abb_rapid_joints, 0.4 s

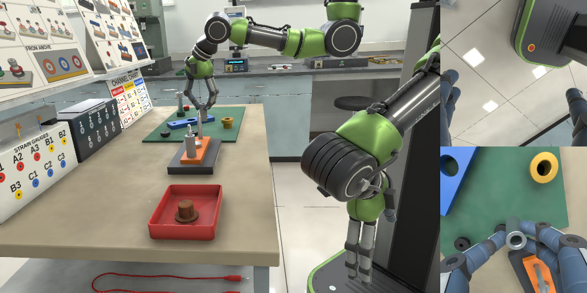R joints 33 -3 107 -14 -68 -157, 427 -470 904, -1 2 -100, -58 81 2, 13, tips 0 -15 144, 12 15 147, -12 15 146. L joints -13 28 31 16 -113 25, 418 115 741, -30 7 -95, -94 -19 28, 126, tips 0 75 145, 12 -74 147, -12 -74 147. Torso joints 716. Base. Camera 884 341 1114, -50 -79 -36, -83 55 -5
T_ROB_R: MoveAbsJ [32.5,-2.5,106.8,-14.4,-67.9,-157.2], vmax, fine, tool0;
T_ROB_R: g_MoveTo 13.5;
T_ROB_R: Set_thumb [0.0,-15.3,144.2];
T_ROB_R: Set_index [11.5,15.4,146.5];
T_ROB_R: Set_middle [-11.5,15.2,146.2];
T_ROB_L: MoveAbsJ [-12.9,27.6,31.4,16.0,-113.5,25.0], vmax, fine, tool0;
T_ROB_L: g_MoveTo 126.1;
T_ROB_L: Set_thumb [0.0,75.2,145.4];
T_ROB_L: Set_index [11.5,-74.1,146.5];
T_ROB_L: Set_middle [-11.5,-74.1,146.5];
Set_torso [715.6];
Set_base [0.0,0.0,0.0];

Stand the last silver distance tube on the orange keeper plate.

T_ROB_R: MoveAbsJ [19.8,2.1,112.4,-20.7,-81.8,-148.5], vmax, fine, tool0;
T_ROB_R: g_MoveTo 0.0;
T_ROB_R: Set_thumb [0.0,-2.9,139.5];
T_ROB_R: Set_index [11.5,2.6,141.5];
T_ROB_R: Set_middle [-11.5,4.4,142.1];
T_ROB_L: MoveAbsJ [-12.9,27.5,31.5,16.0,-113.5,25.0], vmax, fine, tool0;
Set_base [0.2,-0.1,0.0];
